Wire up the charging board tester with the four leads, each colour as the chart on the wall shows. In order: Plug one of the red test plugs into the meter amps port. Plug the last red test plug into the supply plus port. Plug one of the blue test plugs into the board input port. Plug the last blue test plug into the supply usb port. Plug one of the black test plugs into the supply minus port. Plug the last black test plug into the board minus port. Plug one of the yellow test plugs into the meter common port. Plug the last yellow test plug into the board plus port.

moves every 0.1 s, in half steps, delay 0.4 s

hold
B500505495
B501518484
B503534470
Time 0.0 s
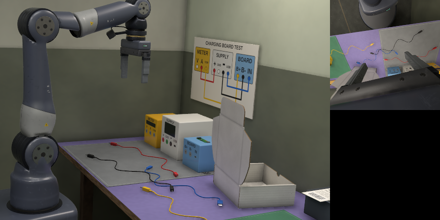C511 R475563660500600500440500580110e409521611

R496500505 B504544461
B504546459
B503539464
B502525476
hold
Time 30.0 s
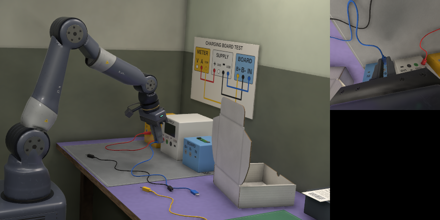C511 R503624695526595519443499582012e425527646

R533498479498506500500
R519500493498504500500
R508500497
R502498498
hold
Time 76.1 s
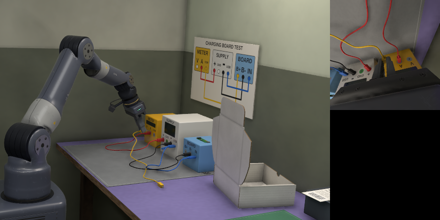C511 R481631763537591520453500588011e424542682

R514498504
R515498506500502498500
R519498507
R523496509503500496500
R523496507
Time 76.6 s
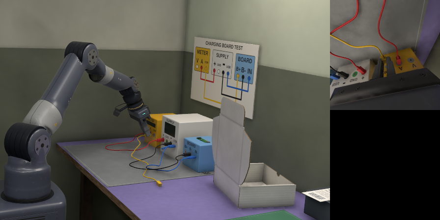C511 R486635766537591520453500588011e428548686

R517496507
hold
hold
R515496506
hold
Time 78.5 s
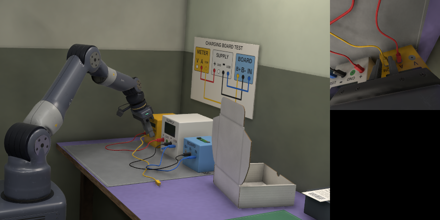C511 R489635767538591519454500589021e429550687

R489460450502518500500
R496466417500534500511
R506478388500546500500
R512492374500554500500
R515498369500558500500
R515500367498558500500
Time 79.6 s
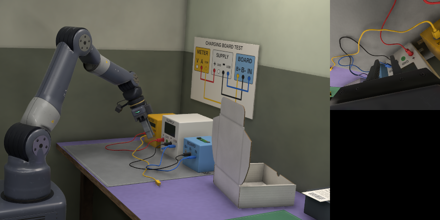C511 R491627722542591492518500598032e424533667

R511500368498558500500
R511506372500558500500
R511514372500558500500
R511524386500554500500
R507534410498546500500
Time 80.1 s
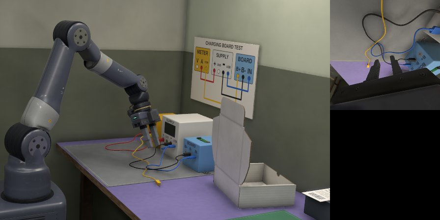C511 R494627690533591473563500577032e424529657

R506534442498534500500
R504528470500522500500
R502516486500510500500
R499508494500504500500
hold
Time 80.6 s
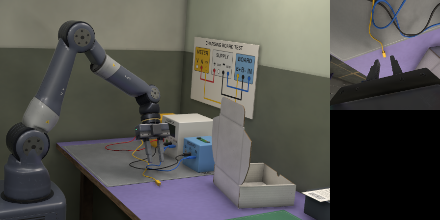C511 R497635660516591461593500536032e431530649

hold
hold
hold
hold
R500500500
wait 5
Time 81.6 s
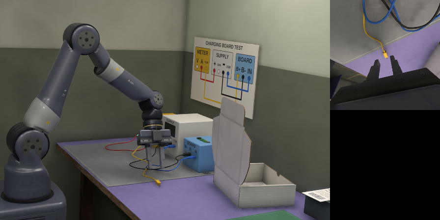C511 R497637658513591460595500531032e433531649

hold
R501512494500500500492
R504528486
R507538481
R507540481
R504532484
R502522488
R501510494500498500500
hold
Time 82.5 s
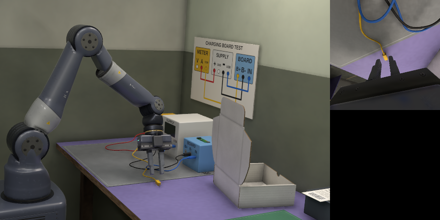C511 R498643656513591460595500531024e436532650

hold
R498498500500500500476
hold
hold
hold
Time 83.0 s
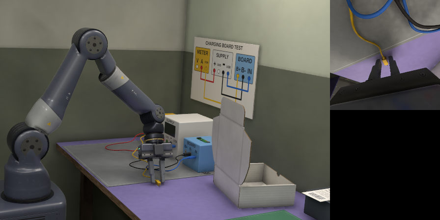C511 R499648654513591460595500532024e439534650

hold
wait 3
R500482500
R502464502500496500500
R504450511500480500500
R507446521500462500500
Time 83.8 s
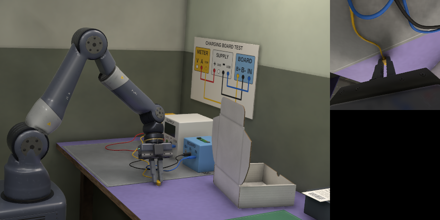C511 R499648654513591460595500532011e439534651

R510448530500450500500
R513456534500446500500
R513462536500444500500
R513468538500444500500
R514476544500444500500
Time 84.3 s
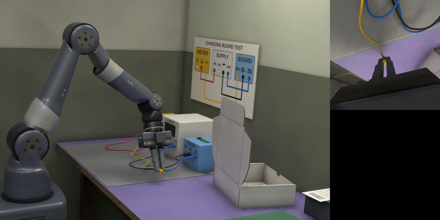C511 R501636658523591465584500555011e430529647

R515484549500442500500
R515490553500442500500
R515494553500444500500
R514494555502444500500
R514492557502442500500
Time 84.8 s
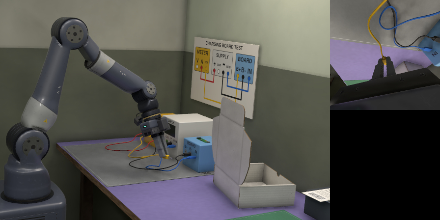C511 R504628669537591479548501587011e424526645

R512490554500442500500
R513486552500442500500
R514486544500448500500
R515490537500454500500
R513494524500468500500
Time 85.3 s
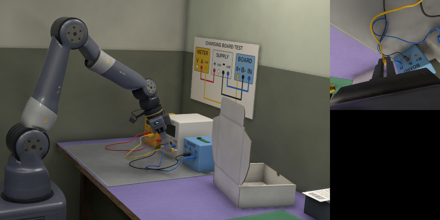C511 R509626686542591504490500600011e424527646

R510496512500480500500
R506498503500490500500
R502500500502494500500
R500500500
R500500500500500500500
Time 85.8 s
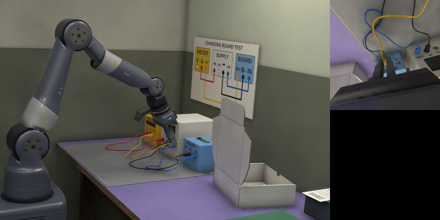C511 R512624694538591518457500590011e427528647

hold
R498498498
hold
hold
hold
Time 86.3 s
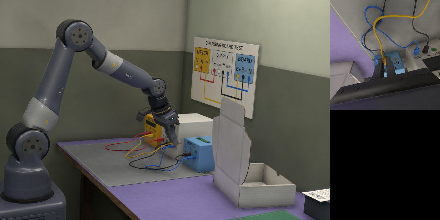C511 R513624695537591520453500589011e428528647

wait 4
R498508514
R496518528500500498500
R496530538
R500536538
R510538532502500498500
R517534519
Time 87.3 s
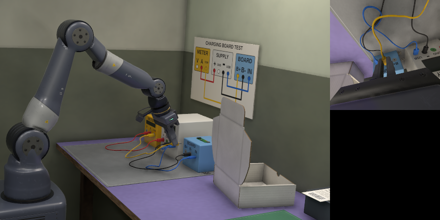C511 R513625697537591520454500589011e428528648

R521520511
R519506509
R515500506
R513498506
R515498506
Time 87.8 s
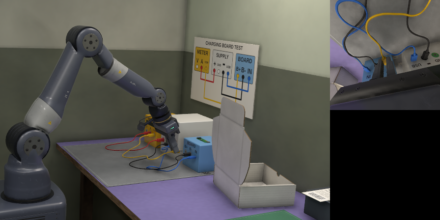C511 R515635705539590520454500589011e435533654

R519498509500500498500
R521498509503500496500
R523498511
R519498509
hold
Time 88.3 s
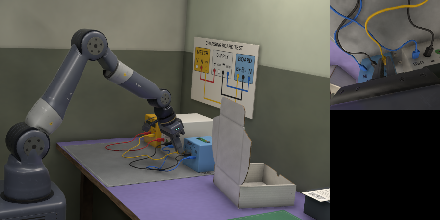C511 R519635707538590520453500589011e438535656

hold
R517498509503500494500
hold
R508498503503500496500
R498500498500500498500
R496500497500500500500
R496500497
hold
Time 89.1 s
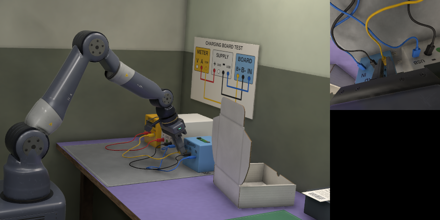C511 R521635708538590520453500588011e440537657

hold
R496500497500500500510
hold
hold
hold
hold
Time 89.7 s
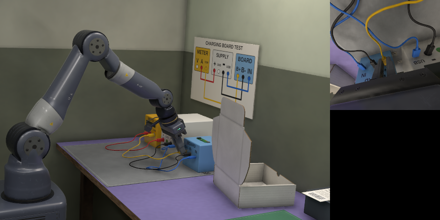C511 R521635708539590520453500588011e439536657

hold
R493484495
R485468492
R474452486
R461440478500500500539
R447436472
R440434467
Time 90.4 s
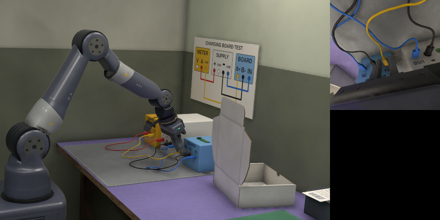C511 R520634708538590520453500588021e438535656

R436436464
R434436464
R438440467
R448448470
R461462478
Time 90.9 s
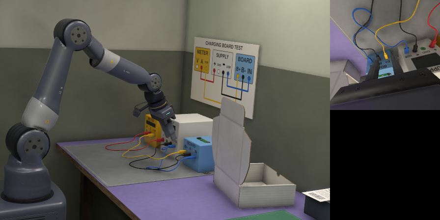C511 R508619702539590520453500588040e424527648

R474474486
R487488494
R496496497
hold
hold
